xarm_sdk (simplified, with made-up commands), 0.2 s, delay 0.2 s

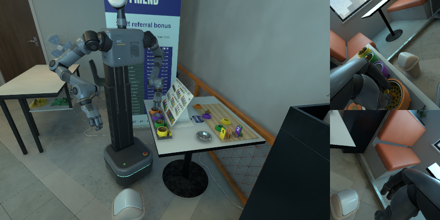R 374 -369 914, -1 -2 -100, 100 9 -1, 34, tips 17 22 123, 26 72 125, 6 72 124, -13 40 67. L 242 161 816, -3 -5 -100, -79 61 -1, 5, tips 16 -35 124, 24 -58 125, 6 -54 124, -14 -43 56. Base. Camera 1244 -603 1484, -66 58 -48, 64 77 5
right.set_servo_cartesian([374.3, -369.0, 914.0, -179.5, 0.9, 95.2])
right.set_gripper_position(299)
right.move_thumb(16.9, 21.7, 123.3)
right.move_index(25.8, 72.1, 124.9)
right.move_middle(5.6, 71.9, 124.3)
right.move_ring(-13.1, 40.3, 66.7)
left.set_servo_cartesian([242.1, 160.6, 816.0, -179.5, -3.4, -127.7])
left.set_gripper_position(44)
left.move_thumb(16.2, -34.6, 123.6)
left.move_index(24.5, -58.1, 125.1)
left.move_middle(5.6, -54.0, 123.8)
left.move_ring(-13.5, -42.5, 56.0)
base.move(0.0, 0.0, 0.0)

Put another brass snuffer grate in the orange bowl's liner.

right.set_servo_cartesian([374.2, -369.0, 914.1, -179.5, 0.9, 95.2])
right.set_gripper_position(306)
right.move_thumb(17.1, 21.5, 123.5)
right.move_index(25.9, 72.6, 124.8)
right.move_ring(-13.3, 40.3, 66.8)
left.set_servo_cartesian([241.3, 160.2, 817.6, -179.6, -3.4, -127.7])
left.set_gripper_position(65)
left.move_thumb(16.2, -33.5, 123.6)
left.move_index(24.5, -59.9, 125.2)
left.move_middle(5.6, -55.5, 123.8)
left.move_ring(-13.4, -42.6, 56.0)
base.move(-0.2, 0.0, 0.0)
